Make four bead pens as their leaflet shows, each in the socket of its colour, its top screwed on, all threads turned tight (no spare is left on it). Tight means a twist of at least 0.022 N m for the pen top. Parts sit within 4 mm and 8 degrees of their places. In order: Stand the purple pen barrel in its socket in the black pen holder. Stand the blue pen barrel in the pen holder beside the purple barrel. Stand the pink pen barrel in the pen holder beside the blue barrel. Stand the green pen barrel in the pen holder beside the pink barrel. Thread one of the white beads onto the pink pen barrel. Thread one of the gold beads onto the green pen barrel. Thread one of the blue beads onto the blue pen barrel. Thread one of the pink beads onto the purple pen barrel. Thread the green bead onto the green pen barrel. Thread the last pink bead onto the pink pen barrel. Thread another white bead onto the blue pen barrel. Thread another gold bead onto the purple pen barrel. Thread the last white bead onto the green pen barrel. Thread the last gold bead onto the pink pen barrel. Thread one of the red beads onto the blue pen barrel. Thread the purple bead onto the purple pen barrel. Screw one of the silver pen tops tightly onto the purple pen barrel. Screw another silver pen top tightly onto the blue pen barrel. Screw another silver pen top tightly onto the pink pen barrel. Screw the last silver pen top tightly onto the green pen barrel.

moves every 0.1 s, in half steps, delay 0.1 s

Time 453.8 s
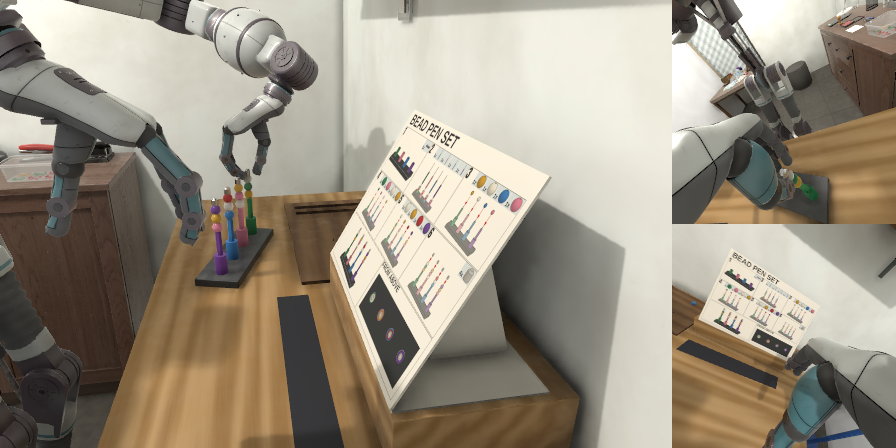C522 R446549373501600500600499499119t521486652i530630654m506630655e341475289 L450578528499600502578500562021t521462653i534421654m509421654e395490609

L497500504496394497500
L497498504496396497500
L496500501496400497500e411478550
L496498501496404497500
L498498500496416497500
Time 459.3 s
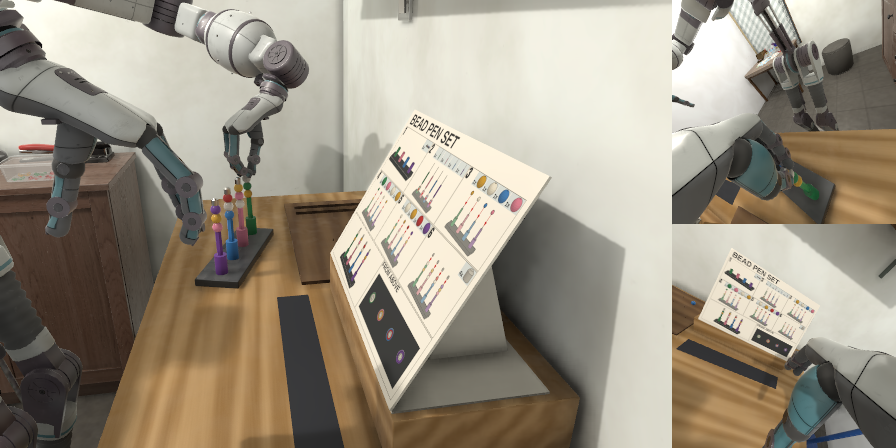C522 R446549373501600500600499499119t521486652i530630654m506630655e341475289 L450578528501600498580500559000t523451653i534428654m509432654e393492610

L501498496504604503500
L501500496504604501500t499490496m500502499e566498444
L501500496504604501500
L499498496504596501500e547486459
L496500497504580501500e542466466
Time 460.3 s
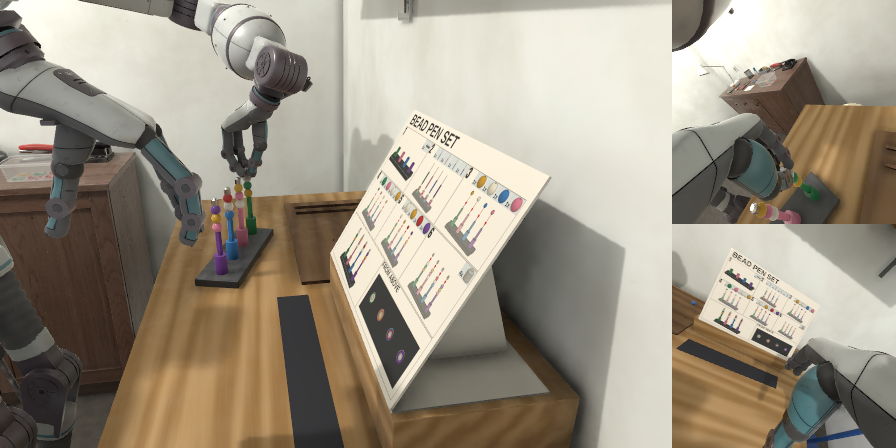C522 R446549373501600500600499499119t521486652i530630654m506630655e341475289 L450578528499600500588501453000t523451652i534428654m509433653e412488595

Lt500498499i500501500m501500500
L498502500500498498500t501500500i500499500m501500500
L500502500t500501500m500499500
L500500500500496500500i500499500
Lt500501500m500498500
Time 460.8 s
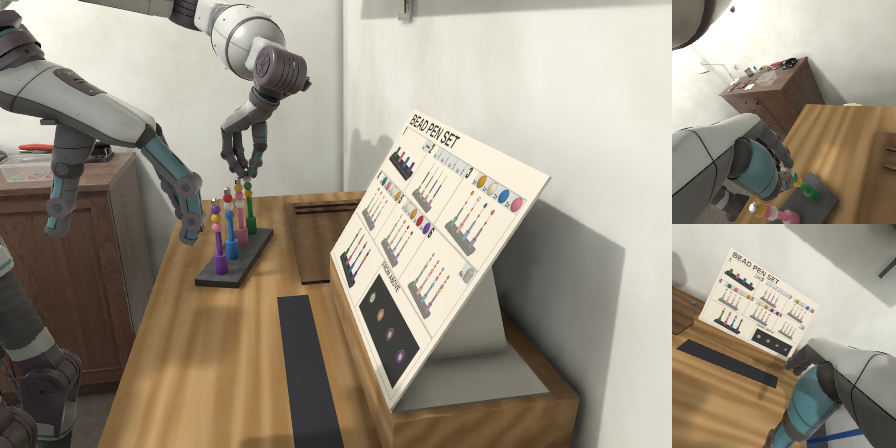C522 R446549373501600500600499499119t521486652i530630654m506630655e341475289 L450578528500600500589500455003t523453653i534426655m509432653e411488595

L500500500500492500500t500503500i500497500m500496500
L502500500500466500500t499508500i499493499m500490500e492498509
L502500502500434500500t499508500i499492499m500489501
L501500504500412500500t499506500i500496500m500493501
L499500506498398500500i500501501m500498501e450506544
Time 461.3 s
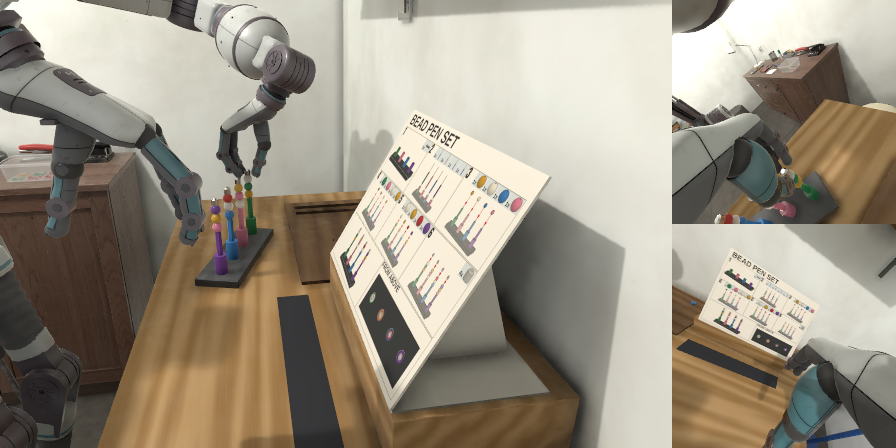C522 R446549372501600500600499499119t521486652i530630654m506630655e341475289 L450578528500600501600500494021t522461653i534418654m509420654e408489599

L499500506498392500500t499502500
L499498504498392500500m500501500
L497500504498392500500i500501500e421496562
L499498504496390499500
L497498504496390497500e404482563
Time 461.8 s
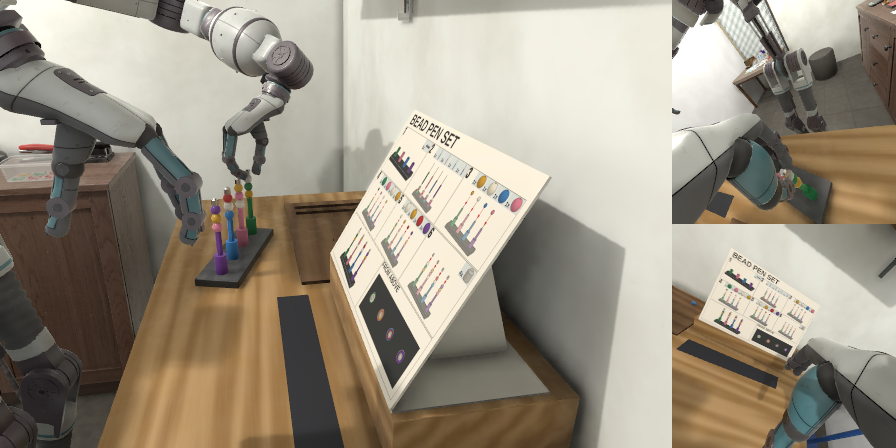C522 R446549373501600500600499499119t521486652i530630654m506630655e341475289 L450578528499600502561499579021t521462653i534421655m509421654e390489613

L495500503496394497500
L496498501496400497500
L496500501496408497500
L498498500496420497500e436476530
L498498498498432498500
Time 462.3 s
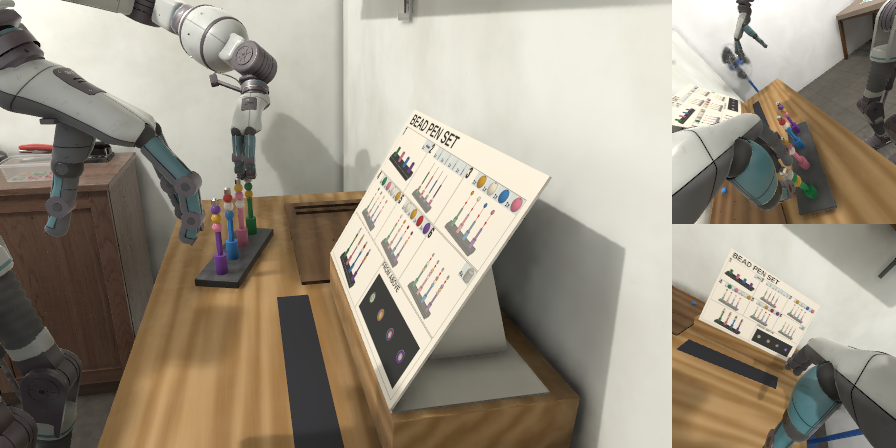C522 R446549373501600500600499499119t521486652i530630654m506630655e341475289 L449579529498600501479499598021t521463653i534421655m509421654e370484624

L498498498498440498500
L496500499498444498500
L496500499499446496500
L496500497500446498500e468514509
L496500497500446498500e471528505
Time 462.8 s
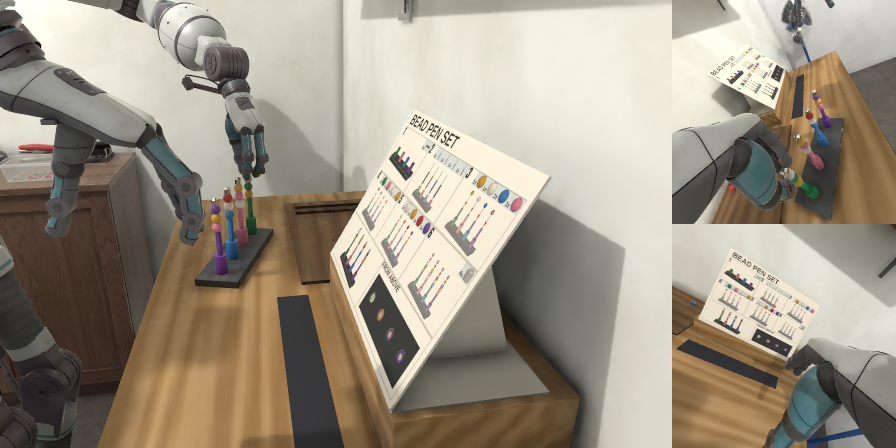C522 R446549373501600500600499499119t521486652i530630654m506630655e341475289 L449578529498600500434499575021t521463653i534421655m509421654e361483627

L498500498500444498500e473534504
L498500498500440498500
L500498498500436498500
L500498498501434496500
L500500498503430496500
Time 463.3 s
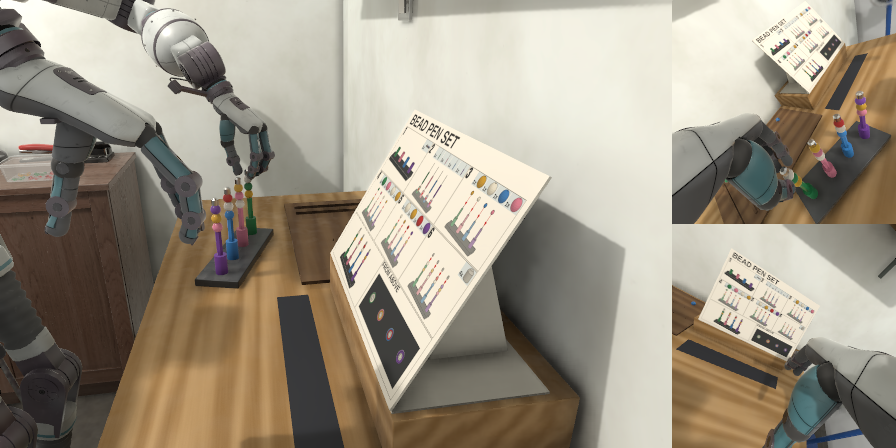C522 R446549373501600500600499499119t521486652i530630654m506630655e341475289 L449578528498600499404499529021t521463653i534421655m509421654e359490627

L501500496502424498500
L501498496502438498500
L500498498502468498500
L500500500502490498500
L500500500
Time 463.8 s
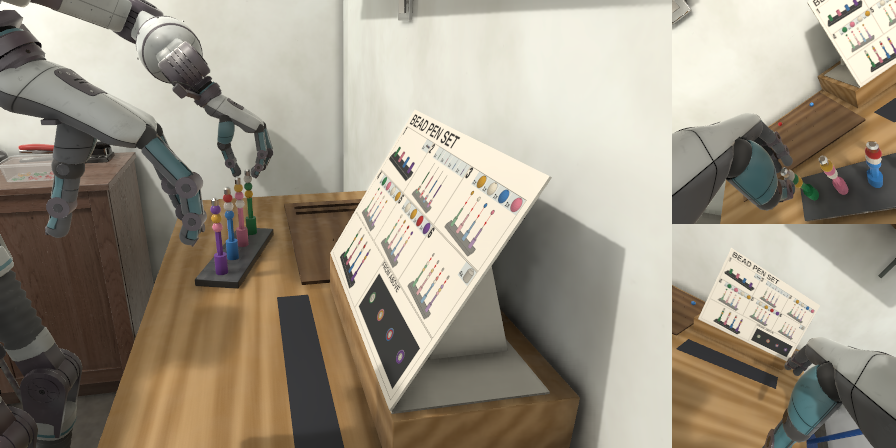C522 R446549373501600500600499499119t521486652i530630654m506630655e341475289 L449578528499600499401499488021t521463653i534421655m509421654e364498623

hold
Lt500498500i500505499m500503500
L500500498500502500500t500496500i500506499m500505500
L500500498500504500500i500505500
L500500500500504500500t500497500i500504500m500505500
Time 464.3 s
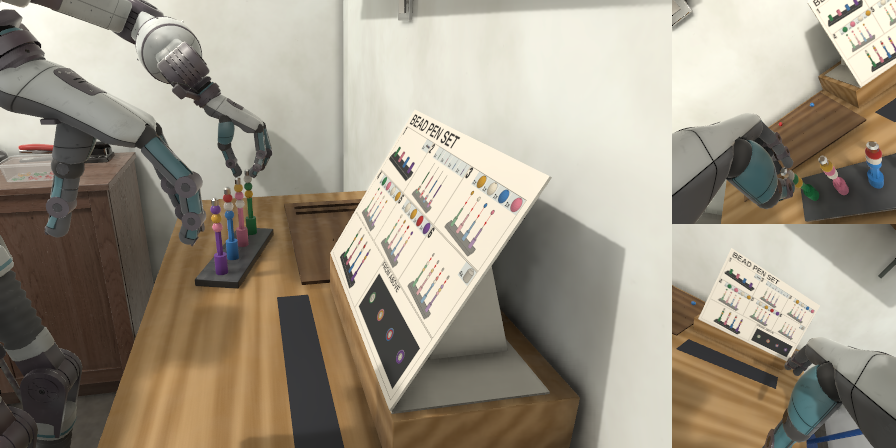C522 R446549373501600500600499499119t521486652i530630654m506630655e341475289 L449578528500600500401500489013t521459653i534426654m509425654e364498623

L500500502500504500500t500497500i500504500m500505500
Lt500497500i500505500m500505500
L500500500500520500500t500497500i500504500m500505500
L500500500500550500500t500496500i500505500m500505500
L499500504500568500500t500499500i500501500m500501500
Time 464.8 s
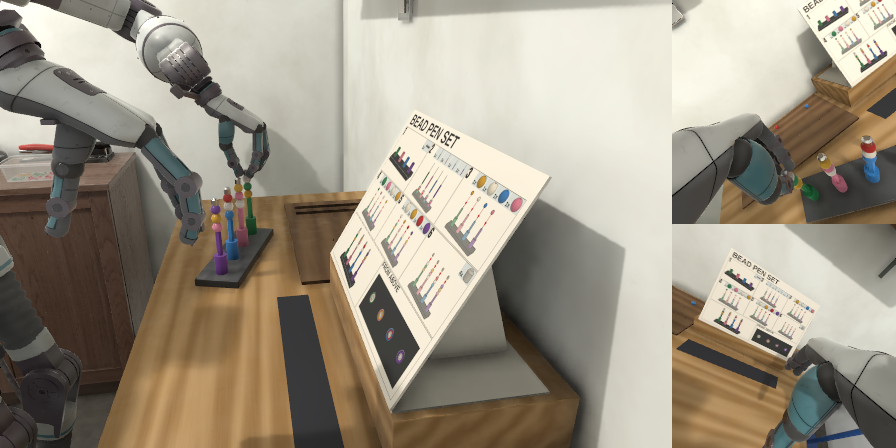C522 R446549373501600500600499499119t521486652i530630654m506630655e341475289 L449578528500600500400500507005t522457653i534432655m509432655e361495625

L499502504500572502500t500494498i499502498m500501498
L499502504498568502500t500490497i498504498m500503498e488462510
L502500502498564502500t500489496i498505498m500504498
L504498503498560502500t500490497i499506498m500505498
L502500500498558502500i499507498
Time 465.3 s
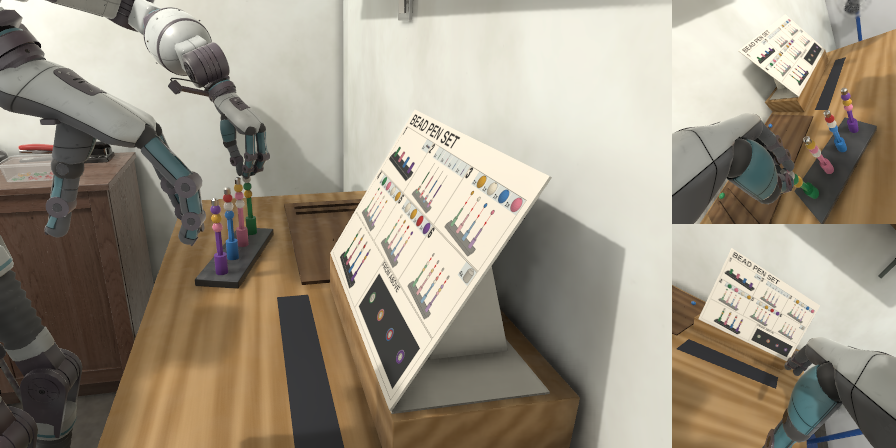C522 R446549373501600500600499499119t521486652i530630654m506630655e341475289 L449579528499600501422499562002t522454652i534431655m509433654e359487627

L502500502498556500500e517486497
L502500502498556502500
L504500503498556502500
L502500500498558502500
L502498498500562502500
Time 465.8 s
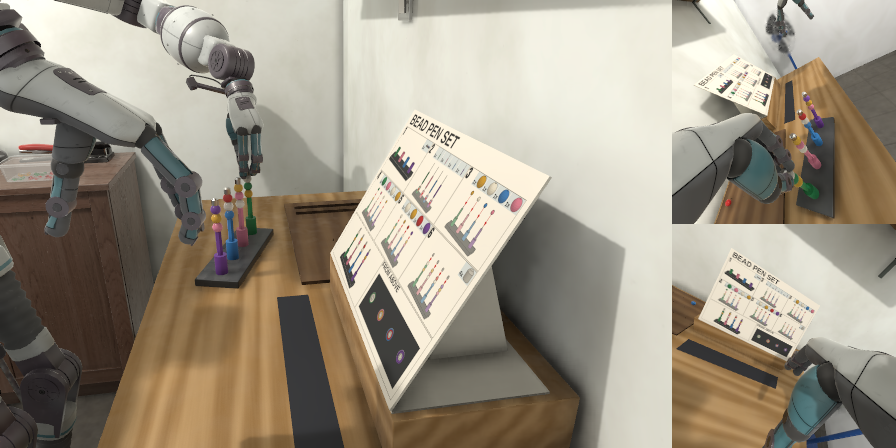C522 R446549373501600500600499499119t521486652i530630654m506630655e341475289 L449578529500600500462500593001t523454652i534431655m509434653e364486626

L502498498500572502500e544532477
L502500498500586502500t500491497i498508497
L502500498500598502500
L502500498502604502500
L505500497502608502500
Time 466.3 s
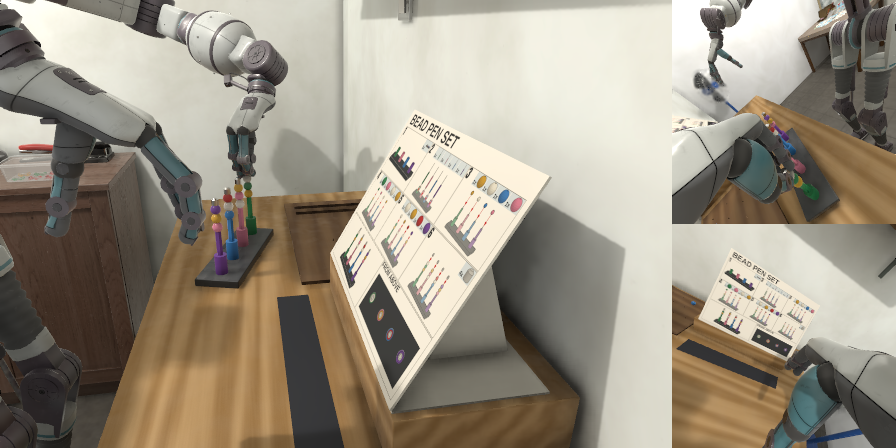C522 R446549373501600500600499499119t521486652i530630654m506630655e341475289 L450578529501600499539501592000t523454652i534431655m509435653e379494618

L503500496504608503500
L503500496504602503500t498491497m500501500
L502500498504592503500e580498446
L500500498504568503500
L500498500506534501500
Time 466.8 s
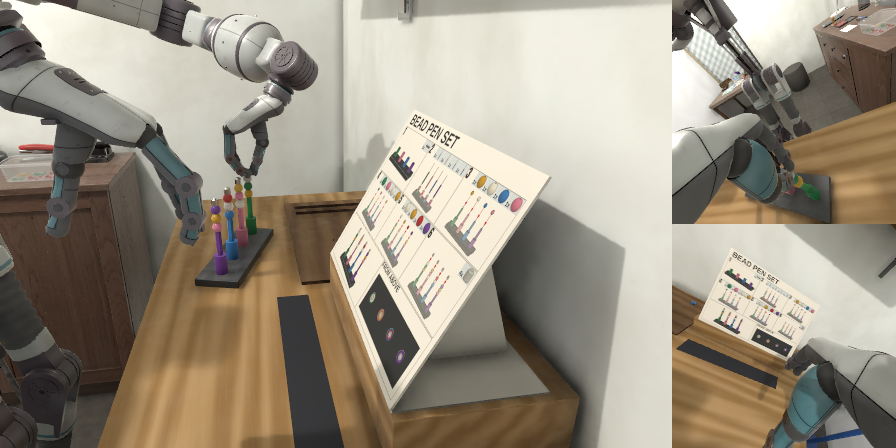C522 R446549373500600500600500499119t521486652i530630654m506630655e341475289 L450578528500600498594501533000t523454652i534431655m509436653e398497605

L500500500504510501500
hold
hold
hold
L500500500500526500500t498494499i499507498m500498501
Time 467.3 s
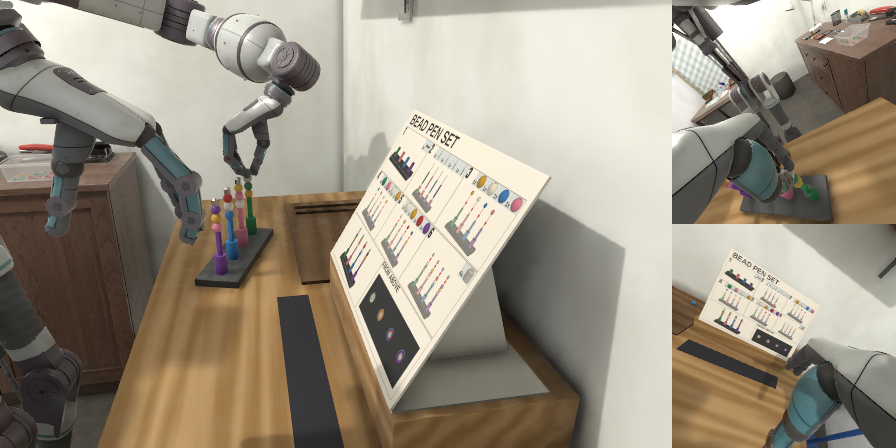C522 R446549373501600500600499499119t521486652i530630654m506630655e341475289 L450578528500600500596501529000t523454652i534431655m509436653e399497604

L500500500500554500500
L498500498502574500500t498493498i498508497m500499501e540494468
L499500496502580500500t499492497e546476467
L501500496502578500500t500491497i498508497m500501500e545460471
L500500498502566500500t500491497i498507498m500502499e541448474
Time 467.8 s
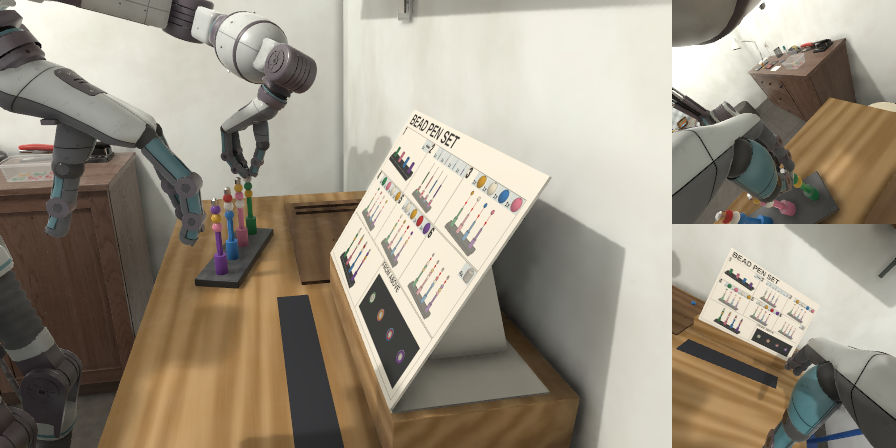C522 R446549373501600500600499499119t521486652i530630654m506630655e341475289 L450578528499600499595500470000t523453652i534432655m508436653e408493597

L498498500502540500500t500491497i498508498m500502499
L500498500502516500500
L498500502
hold
hold
